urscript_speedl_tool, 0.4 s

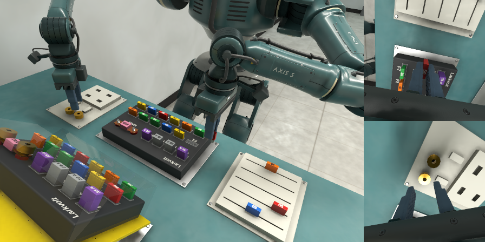R -292 399 579, 1 100 0, -13 0 99, 35. L 94 358 421, 0 100 0, -54 0 -84, 8. Base. Camera 1265, 4 61 79, 100 -7 0

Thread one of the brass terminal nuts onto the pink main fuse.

speedl(in_tool([0.006, 0.003, 0.050, 0.00, 0.01, -0.16]), a=5) # right
rq_move(174) # right
speedl(in_tool([-0.107, -0.007, 0.058, -0.01, 0.00, 0.00]), a=5) # left
rq_move(255) # left
set_base([0.000, 0.000, 0.000])
